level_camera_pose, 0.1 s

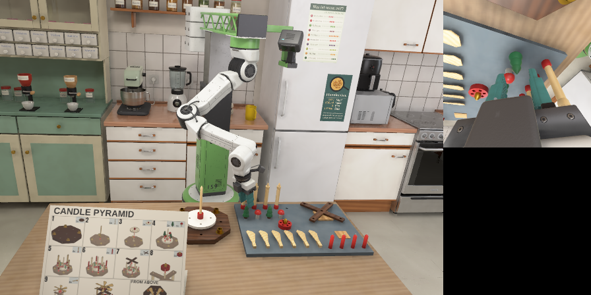R 152 735 1278, 21 97 15, -58 0 81, 40. Base. Camera 834, 2 36 93, 100 -6 0
R538684569521597515442500581040 B500500500

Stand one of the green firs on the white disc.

R538690569521597515442500581040
